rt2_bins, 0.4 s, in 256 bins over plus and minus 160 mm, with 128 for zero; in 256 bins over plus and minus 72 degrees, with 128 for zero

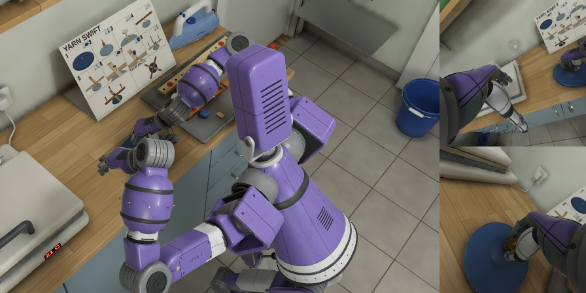R 516 10 69, 0 -1 -100, 95 32 0, 34, tips 15 22 124, 23 71 125, 6 71 126, -10 41 64. L 375 279 337, 0 0 -100, -100 0 0, 96, tips 15 12 123, 21 -106 124, 4 -106 125, -13 -107 122. Base. Camera -130 843 1465, 25 -55 -80, -86 -50 8

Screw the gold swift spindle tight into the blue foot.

0 127 126 128 128 127 191 165 128 128 128 128 128 128 128 128 128 128 128 128 128 128 128 128 128 128 0 128 128 128 128 128 128 128 128 128 128 128 128 128 128 128
